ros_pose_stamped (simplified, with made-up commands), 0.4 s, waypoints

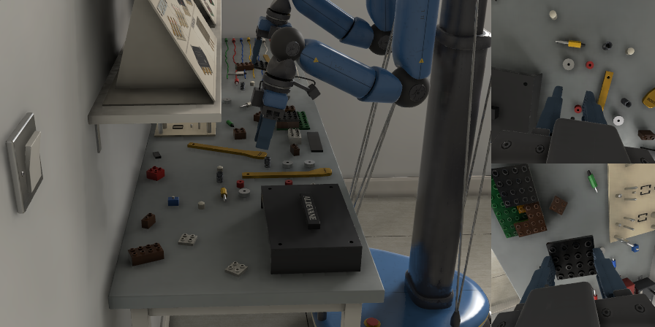R 369 -232 941, 25 -2 -97, 97 0 25, 56. L 412 288 910, 24 6 -97, 1 -100 -6, 31. Base. Camera 509 1688 1505, -4 -91 -42, -100 4 -1
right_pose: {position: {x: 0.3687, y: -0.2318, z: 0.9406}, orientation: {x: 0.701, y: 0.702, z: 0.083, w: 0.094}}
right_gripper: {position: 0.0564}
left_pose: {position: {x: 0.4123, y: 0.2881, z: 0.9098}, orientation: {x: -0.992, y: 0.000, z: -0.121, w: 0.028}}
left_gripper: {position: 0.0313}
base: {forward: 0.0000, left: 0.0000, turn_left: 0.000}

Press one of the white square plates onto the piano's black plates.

right_pose: {position: {x: 0.3275, y: -0.1965, z: 0.8708}, orientation: {x: 0.707, y: 0.707, z: 0.024, w: 0.024}}
right_gripper: {position: 0.0454}
left_pose: {position: {x: 0.4388, y: 0.3955, z: 0.9044}, orientation: {x: -0.988, y: 0.089, z: -0.127, w: 0.026}}
base: {forward: 0.0000, left: -0.0001, turn_left: 0.000}
